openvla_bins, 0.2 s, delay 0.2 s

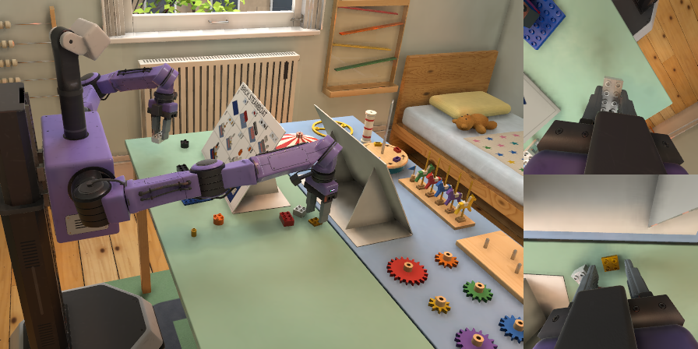R 165 116 1543, -7 86 50, 55 45 -70, 50. L -363 -142 1845, -15 93 32, -90 -27 35, 31. Base. Camera 889, 6 -87 -50

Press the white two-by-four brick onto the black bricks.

128 128 128 128 128 128 136 147 145 100 129 104 114 0 128 128 128
